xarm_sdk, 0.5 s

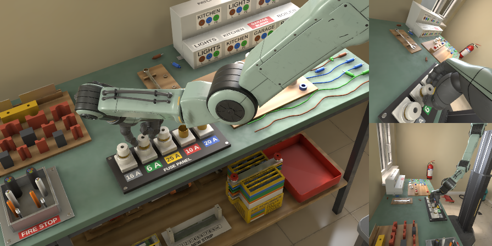R 523 306 91, -1 0 -100, 23 -97 0, 34, tips 19 29 149, 31 82 150, 8 82 150, -13 51 68. Base. Camera -283 536 975, 64 -29 -71, -47 -88 -6
arm.set_servo_cartesian([523.0, 305.8, 91.1, -179.8, 0.3, 13.6])
arm.set_gripper_position(249)
arm.move_thumb(18.6, 29.3, 148.5)
arm.move_index(30.7, 82.1, 149.9)
arm.move_middle(7.8, 82.0, 149.7)
arm.move_ring(-13.4, 50.5, 67.7)
base.move(0.0, 0.0, 0.0)

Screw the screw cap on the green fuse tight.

arm.set_servo_cartesian([522.5, 305.0, 92.6, -179.9, 0.1, 57.0])
arm.set_gripper_position(256)
arm.move_thumb(19.6, 29.5, 148.5)
arm.move_index(30.7, 83.4, 149.9)
arm.move_middle(7.8, 83.4, 149.9)
arm.move_ring(-13.3, 48.3, 77.6)
